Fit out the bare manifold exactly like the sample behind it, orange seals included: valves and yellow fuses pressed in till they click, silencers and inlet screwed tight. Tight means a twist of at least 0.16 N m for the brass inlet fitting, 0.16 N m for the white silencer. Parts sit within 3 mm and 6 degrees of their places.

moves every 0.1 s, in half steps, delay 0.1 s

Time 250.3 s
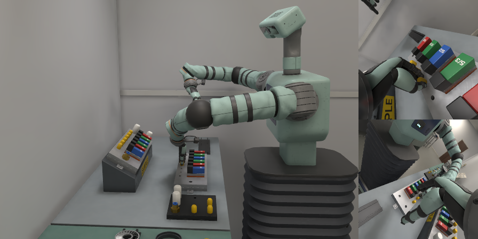C513 R519582655500600500522500402080t513493604i518586605m504586605e577545706 L502626602501600501493501400010t513473604i518450605m503451605e517556513

Lt500501500i500498500m500498500
Lt500502500i500498500m500498500
L501496498t500505500i500494500m500493500
L501486498t500505500
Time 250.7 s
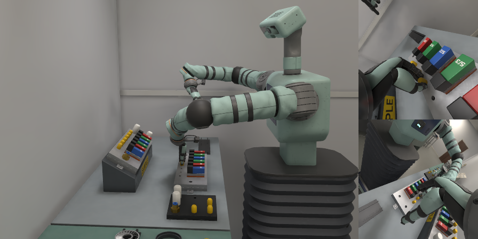C513 R519582655500600500522500402080t513493604i518586605m504586605e577545706 L502625602501600501493501400014t512475605i518448605m503448606e517555513

L503474493
L508460480
L511450460i499499500m501499500
L519452434e506456437
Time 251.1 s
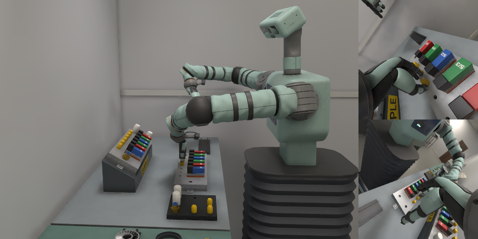C513 R519582655500600500522500402080t513493604i518586605m504586605e577545706 L503620600501600501493501400024t512479605i518443605m503442606e517552510

L524462412i500499500
L527476399i500499500
L526488395m500499500
L528496395498500499500
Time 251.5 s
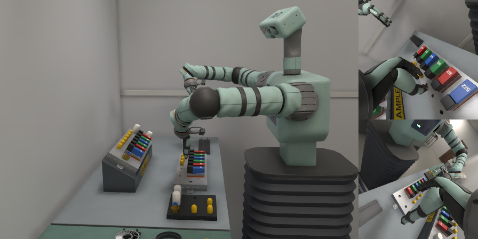C513 R519582655500600500522500402080t513493604i518586605m504586605e577545706 L508612580500600502493502400025t512480605i518442605m504442606e522543488

L528498395t500501500
L529498397e552492416
L529498397i500499500e560488416
L528500395e564490425
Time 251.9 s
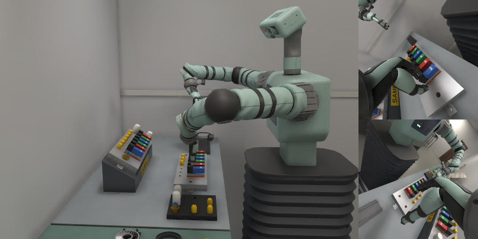C513 R519582655500600500522500402080t513493604i518586605m504586605e577545706 L513612558500600501493501400027t512480605i518441605m504441606e534541468

L528502395m500499500
L528506395
L527514397498500500500
L525520406
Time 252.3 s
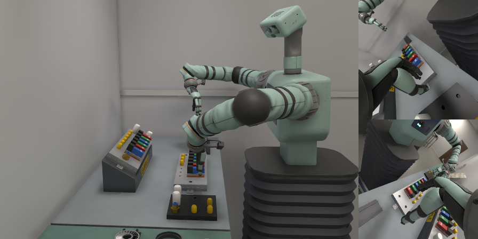C513 R519582655500600500522500402080t513493604i518586605m504586605e577545706 L519613538500600501493501400027t512481605i518440605m504440606e546539456

L523528416498502499500
L519530432
L513526450
L511520467
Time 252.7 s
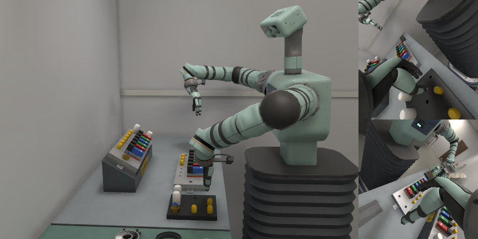C513 R519582655500600500522500402080t513493604i518586605m504586605e577545706 L524619519500600500492500400028t512481605i518440605m504440606e561539447

L508514480
hold
L501500498
L502498500
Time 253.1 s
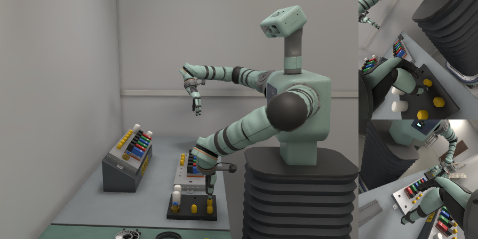C513 R519582655500600500522500402080t513493604i518586605m504586605e577545706 L524622515500600500492500400028t512481605i518440605m504440606e562540447

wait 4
L502496501
hold
L502498501
hold
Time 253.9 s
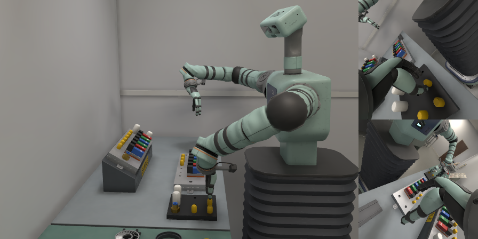C513 R519582655500600500522500402080t513493604i518586605m504586605e577545706 L525622515500600500492500400028t512481605i518440605m504440606e562540447

hold
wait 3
L502504500
L502514500500498502500
L502520500
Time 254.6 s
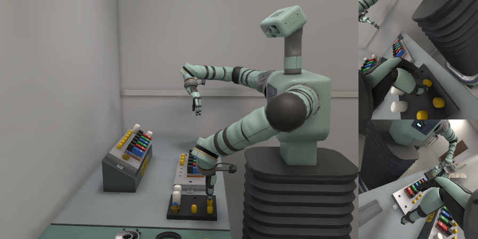C513 R519582655500600500522500402080t513493604i518586605m504586605e577545706 L525623515500600500493500400028t512481605i518440605m504440606e562540447

L502522500t501496500i500503500m500504500
L504518499t501494500i500505500m500506500
L502512500i500505500
Lt500495500i500505500m500506500
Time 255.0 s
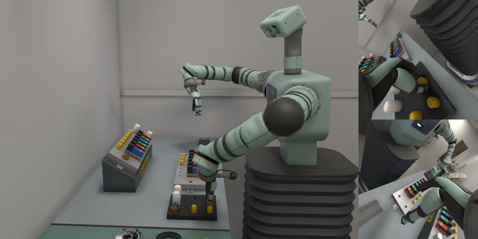C513 R519582655500600500522500402080t513493604i518586605m504586605e577545706 L525628515500600500493500400020t513477605i518444605m504444606e561543447

Lt500495500i500505500m500506500
Lt500495500i500505500m500506500
Lt500500499i500506500
Lt500496499i500502499m500502499
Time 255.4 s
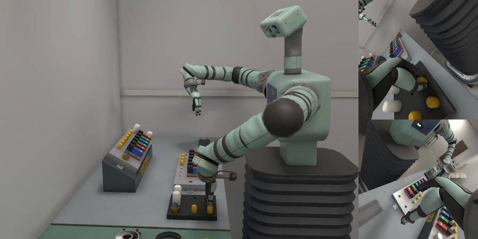C513 R519582655500600500522500402080t513493604i518586605m504586605e577545706 L525628515499600500493500400012t513474605i518449606m504450606e560544447

Lt500491497i500504498m500503498
Lt501486496i499506497m500504498
Lt501486496m500504498
L502496500i499507498m500505498
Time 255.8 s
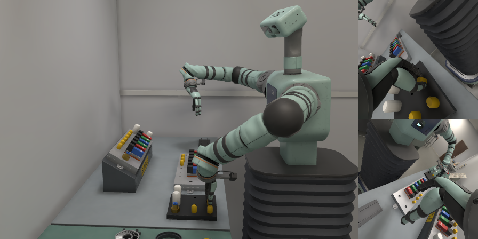C513 R519582655500600500522500402080t513493604i518586605m504586605e577545706 L525628515499600500493500400010t513472604i518449605m503450606e560544447

L502488500
L501476504t501488496
L496466519i500508497e489484505
L492460537e478486509
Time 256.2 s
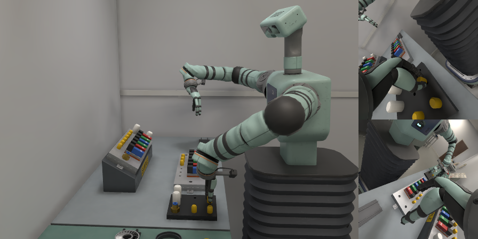C513 R519582655500600500522500402080t513493604i518586605m504586605e577545706 L524625516499600500493500400010t513472604i517449605m503450606e561542447

L487452557e463490519
L480446571
L478448581
L476456588
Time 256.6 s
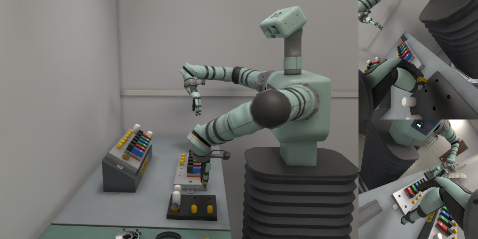C513 R519582655500600500522501402080t513493604i518586605m504586605e577545706 L520614532500600500493500400009t513472604i518449605m503450606e551539453

L475466592
L475476592e427498567
L475484594e429498574
L474492597e433504580
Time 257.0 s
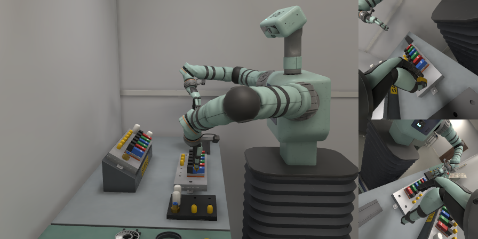C513 R519582655500600500522501402080t513493604i518586605m504586605e577545706 L514609550500600500493500400009t513472604i518449605m503450606e539538463

L474498597
L474498597502500500500
L473504595
L475512592500500502500
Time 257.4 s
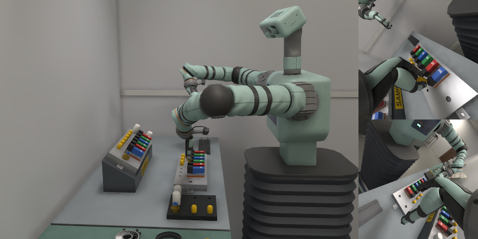C513 R519582655500600500522500402080t513493604i518586605m504586605e577545706 L507609574501600500493500400009t513472604i518449605m503450606e523541485

L478524581
L481536568e478532571
L486540546e486532555
L490538529
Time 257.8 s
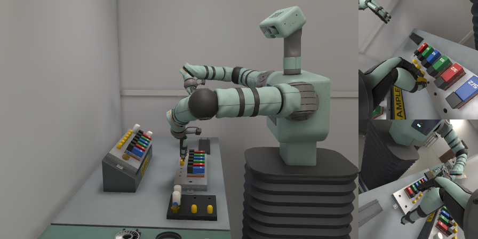C513 R519583655500600500522500402080t513493604i518586605m504586605e577545706 L503616590501600499493499400009t513472604i518449605m503450606e518547501

L495530515
L499520506
L500508500
hold
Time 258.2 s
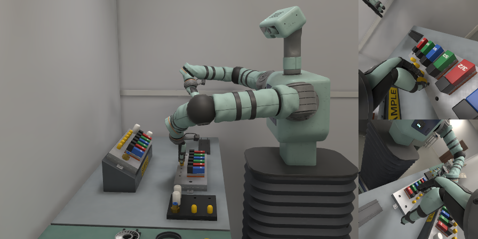C513 R519582655500600500522500402080t513493604i518586605m504586605e577545706 L502621592500600499493499400009t513472604i518449605m503450606e517551504

hold
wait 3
L503496495
hold
hold
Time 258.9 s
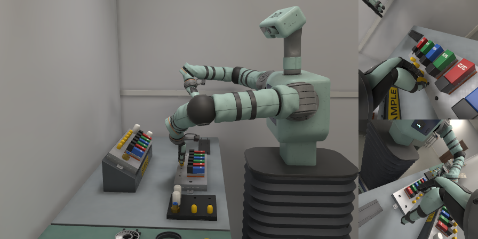C513 R519582655500600500522500402080t513493604i518586605m504586605e577545706 L502621592500600500493500400009t513472604i518449605m503450606e517551504

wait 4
L503504497502500501500
L503510497505500503500
L501508496505500503500
L501506496
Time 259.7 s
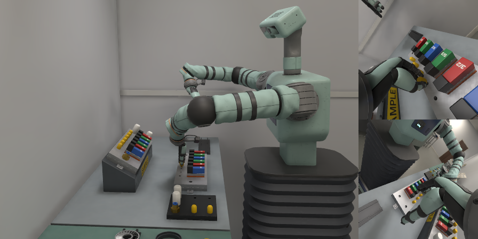C513 R519582655500600500522500402080t513493604i518586605m504586605e577545706 L502623592499600501493501400009t513472604i518449605m503450606e517552503

L501506498500500502500
L502504500
L502502500
Lt500488496m501506497
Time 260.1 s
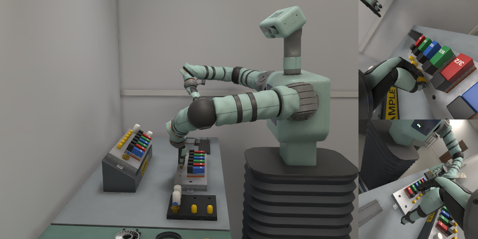C513 R519582655500600500522500402080t513493604i518586605m504586605e577545706 L501625592498600502493502400009t513472604i518449605m503450606e518553503

L503496497
L503496497
Lt500486495i499509497
L501502498t501480492i499512495m500508496
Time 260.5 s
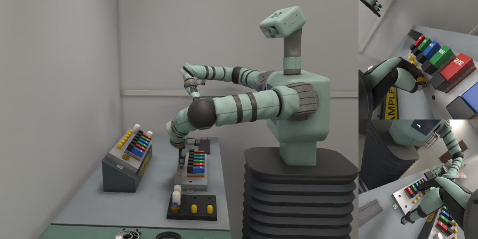C513 R519582655500600500522500402080t513493604i518586605m504586605e577545706 L502625592498600502493502400009t513472604i518449605m504450605e518553503

L501506498t501479491i499513495
L503508497t502479492
L503508497
L503510497
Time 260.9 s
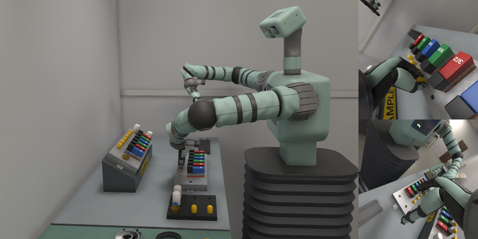C513 R519582655500600500522500402080t513493604i518586605m504586605e577545706 L501626592498600502493502400009t512471604i517450605m503450605e518554503

L501512498
L501512498
L501510498
L501504498
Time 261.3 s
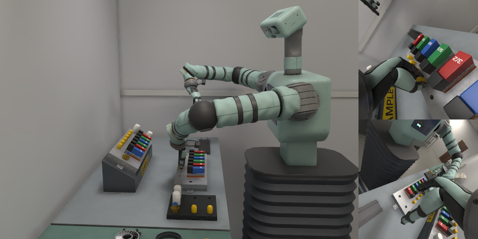C513 R519582655500600500522500402080t513493604i518586605m504586605e577545706 L502627592498600503493502400008t512471604i517450605m503450605e518555503

L501498498
L501494498
L503492497
L503492497
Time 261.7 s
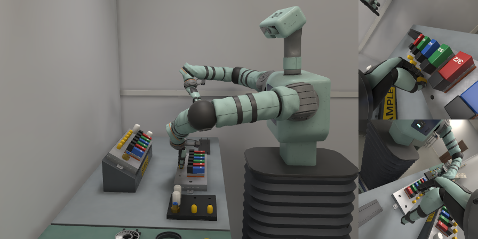C513 R519583655500600500522500402080t513493604i518586605m504586605e577545706 L501626592498600502493502400009t512471604i517449605m503450605e518555503

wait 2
Lt501490497i500507498m500504498
L501492498t500501500i500501500m500501500
Li500499500m500499500
Lt500501500i500499500m500498500
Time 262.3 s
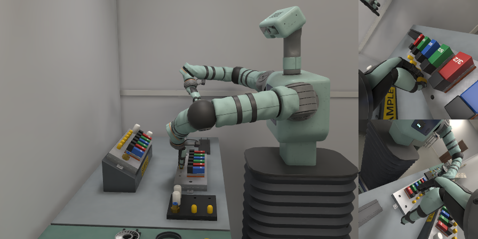C513 R519582655500600500522500402080t513493604i518586605m504586605e577545706 L501626592498600502493502400010t513472605i518448605m503449606e518554503

Lt500501499i500498499m500498499
L503494497t500502500i500498500m500497500
L503486497t500507500i500493500m500494500
L503474493t500506500i500495500
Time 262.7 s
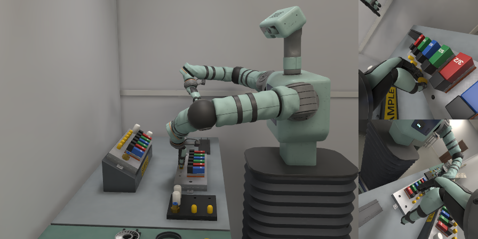C513 R519582655500600500522500402080t513493604i518586605m504586605e577545706 L502625592498600502493502400015t512474604i518446605m503447605e518554503

L504460481i500498500
L507450461i500499500e506462464
L509454432
L512462411500500498500
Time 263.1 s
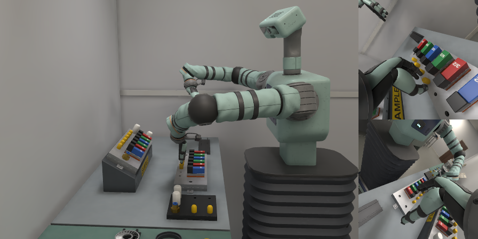C513 R519582655500600500522500402080t513493604i518586605m504586605e577545706 L502616586497600502493502400025t512479604i518442605m503441606e520546494

L513476398
L512490394t500501500
L512496394498500499500
L513498392e550492426
